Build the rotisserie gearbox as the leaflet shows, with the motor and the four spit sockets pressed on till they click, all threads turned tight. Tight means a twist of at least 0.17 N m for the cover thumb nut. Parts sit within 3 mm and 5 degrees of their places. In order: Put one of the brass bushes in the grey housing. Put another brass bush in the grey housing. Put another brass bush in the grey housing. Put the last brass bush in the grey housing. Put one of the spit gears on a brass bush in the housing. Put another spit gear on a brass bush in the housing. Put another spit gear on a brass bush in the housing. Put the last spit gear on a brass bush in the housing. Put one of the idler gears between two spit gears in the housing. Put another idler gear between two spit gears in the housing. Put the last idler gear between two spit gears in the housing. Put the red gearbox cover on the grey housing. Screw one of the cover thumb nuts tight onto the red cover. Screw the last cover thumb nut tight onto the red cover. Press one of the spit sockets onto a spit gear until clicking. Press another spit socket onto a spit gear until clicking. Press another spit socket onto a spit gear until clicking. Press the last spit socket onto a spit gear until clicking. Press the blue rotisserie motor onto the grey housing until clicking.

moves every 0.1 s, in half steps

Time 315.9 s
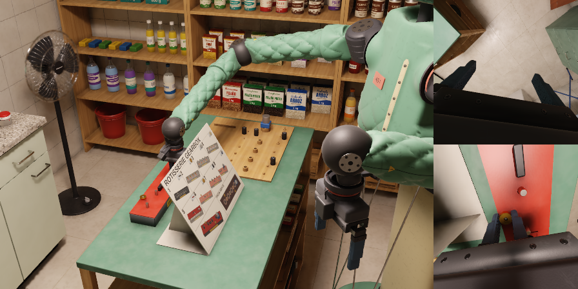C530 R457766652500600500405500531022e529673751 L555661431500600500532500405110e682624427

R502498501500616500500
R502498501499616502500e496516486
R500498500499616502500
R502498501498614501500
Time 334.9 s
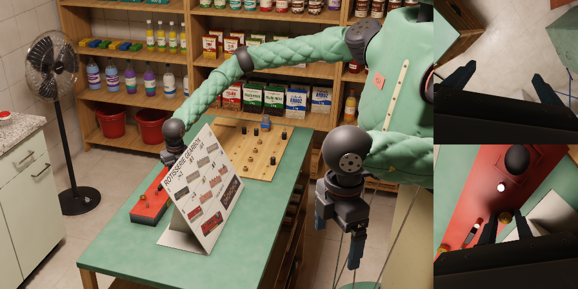C530 R457767652500600501582500557033e532681751 L555661431500600500532500405110e682624427

R501498502500380500500
R501498502500380500500
R501496502500384500500
R501498502500384500500e486488485
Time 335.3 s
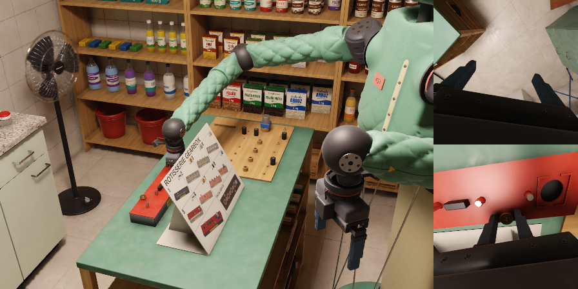C530 R457767652499600500511500599033e531678751 L555661431500600500532500405110e682624427

R501498502500386500500
R501496504500388500500
R503498505501386498500
R501498502501390498500
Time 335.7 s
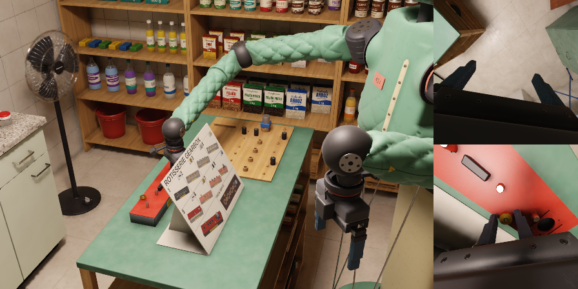C530 R457767652500600500445500583033e530675751 L555661431500600500532500405110e682624427

R502498501500386500500e484488483
R501498502500388500500
R501496504500388500500
R503498503500388500500
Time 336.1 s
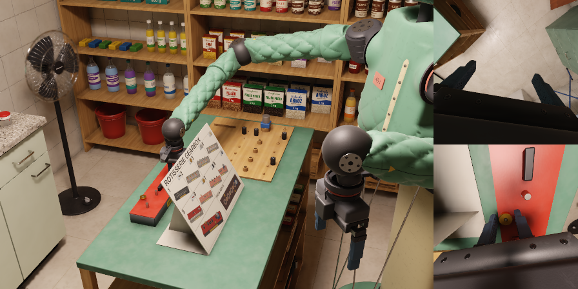C530 R457767652500600500400500508033e529672751 L555661431500600500532500405110e682624427

R501498502500390500500
R501498502500412500500
R501496502501442498467
R501498502501472498500
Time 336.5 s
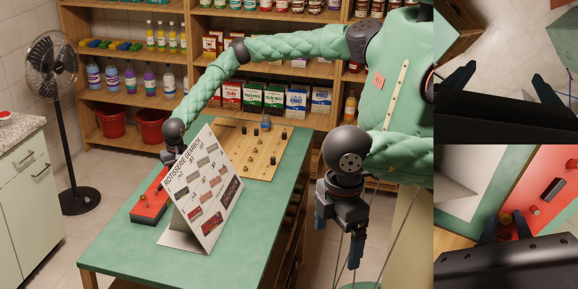C530 R457767652500600500411500454023e528671750 L555661431500600500532500405110e682624427

R502498501500490500500
hold
R501498502500504500500
R501498502498538499500
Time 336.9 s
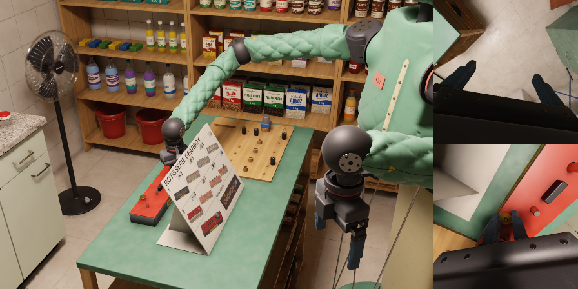C530 R457767652500600501411500455022e528671750 L555661431500600500532500405110e682624427

R501500502498582501500e495512488
R501500502499610502500
R501498502499616502500
R502498501499614502500
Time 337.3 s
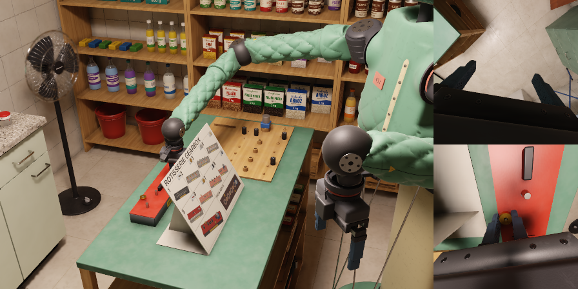C530 R457767652500600500404500528022e529673751 L555661431500600500532500405110e682624427

R502498501499618502500e497516489
R502500501499618502500
R502500501499616502500
R502498501499614502500
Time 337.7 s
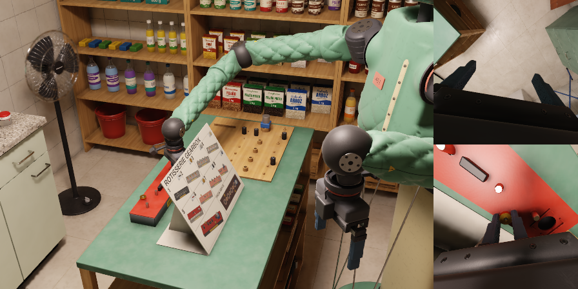C530 R457767652500600500457500590022e530675751 L555661431500600500532500405110e682624427

R502498501499616502500e496516486
R502498501499616502500
R502498501499614502500
R502500501499614502500
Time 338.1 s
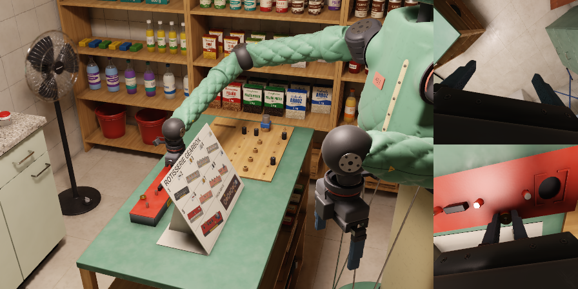C530 R457767652500600500528500596022e531678751 L555661431500600500532500405110e682624427

R502500501498614501500
R502500501498616501500e498518487
R502498501498616501500
R502498501499614502500
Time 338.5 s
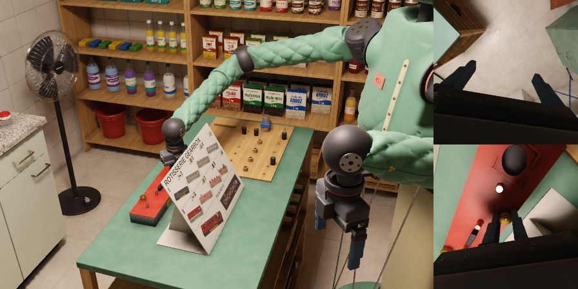C530 R457767652500600501594500535022e532681751 L555661431500600500532500405110e682624427

R502498501499612502500
R500498500498596501500
R500498500498572501500
R500498500498544501500
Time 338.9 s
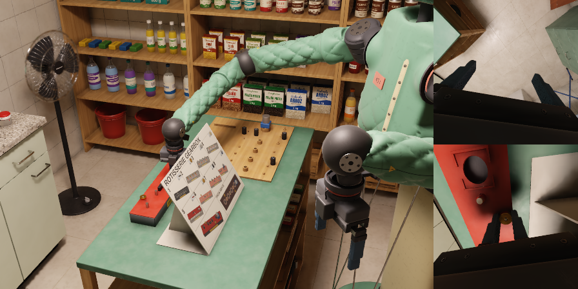C530 R457767652500600501597500474022e533684751 L555661431500600500532500405110e682624427

hold
hold
R500498500500500500511
hold
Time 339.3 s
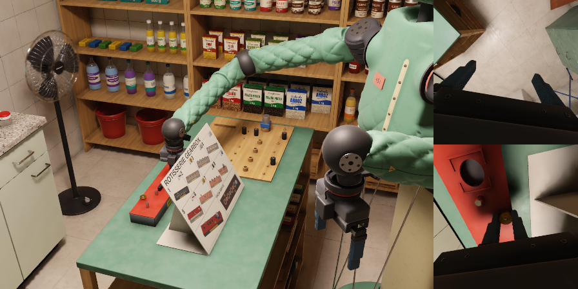C530 R457767652500600501595500470026e533685751 L555661431500600500532500405110e682624427

hold
hold
R503498503499496502500e491498489
R503498503499460502500
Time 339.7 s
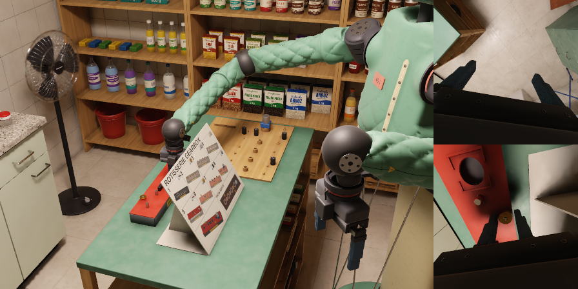C530 R457767652499600501596501474033e533684751 L555661431500600500532500405110e682624427

R501496502500416500500
R501498502501390498500
R501498502501382498500
R501498502500380500500e485486487
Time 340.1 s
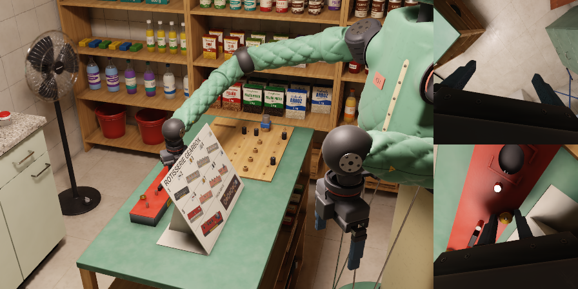C530 R457767652500600501592500539033e532682751 L555661431500600500532500405110e682624427

R501498502500382500500
R501498504500382500500
R501496502500382500500
R501498502500382500500
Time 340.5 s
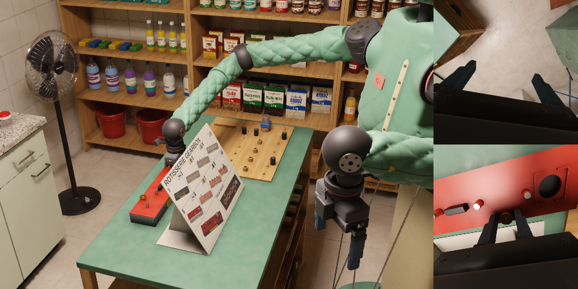C530 R457767652499600500521500598033e531678751 L555661431500600500532500405110e682624427

R501498502500388500500e486488485
R501498502501388498500
R501496502501386498500
R501498502500386500500
